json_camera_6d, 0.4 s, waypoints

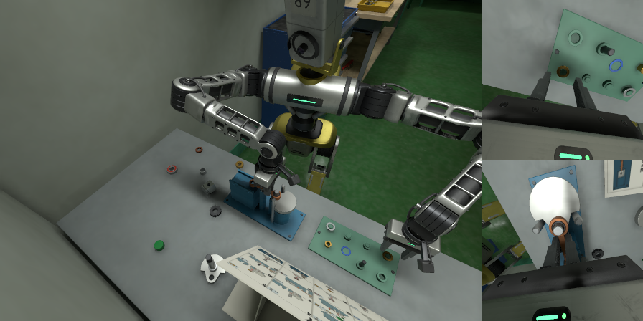R 91 97 742, 5 67 74, -56 64 -53, 11. L 454 269 669, 6 66 75, -88 -33 36, 45. Base. Camera 764, -5 -66 -75
{"right": {"position": [0.091, 0.097, 0.742], "rotation": [0.828, 0.387, -0.407, -0.559, 0.639, -0.529], "gripper": 0.011}, "left": {"position": [0.454, 0.269, 0.669], "rotation": [-0.479, 0.677, -0.558, -0.876, -0.326, 0.356], "gripper": 0.045}, "base": [0.000, 0.000, 0.000]}

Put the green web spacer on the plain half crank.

{"right": {"position": [0.091, 0.096, 0.741], "rotation": [0.828, 0.386, -0.407, -0.559, 0.639, -0.529], "gripper": 0.026}, "left": {"position": [0.454, 0.269, 0.669], "rotation": [-0.479, 0.678, -0.558, -0.876, -0.326, 0.356], "gripper": 0.045}, "base": [0.000, 0.000, 0.000]}
